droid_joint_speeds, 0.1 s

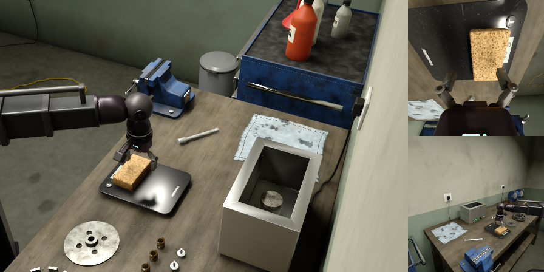R joints -79 81 87 0 -90 -55, 169 636 948, -1 -1 -100, -72 -69 1, 70. Torso joints 644. Camera 1058 395 1807, -70 34 -63, 39 92 6

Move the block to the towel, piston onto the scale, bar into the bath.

[-0.05, -0.030, -0.030, 0.00, 0.00, 0.12, 0.00, 0.000]
